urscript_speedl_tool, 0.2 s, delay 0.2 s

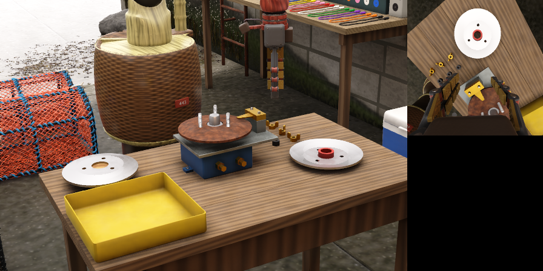R 173 525 1631, 1 100 -1, -13 -1 -99, 78. Base. Camera 727, -2 37 93, 100 4 0

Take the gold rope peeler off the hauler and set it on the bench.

speedl(in_tool([-0.059, -0.036, 0.074, 0.03, 0.01, -0.79]), a=5)
rq_move(104)
set_base([0.000, 0.000, 0.00])
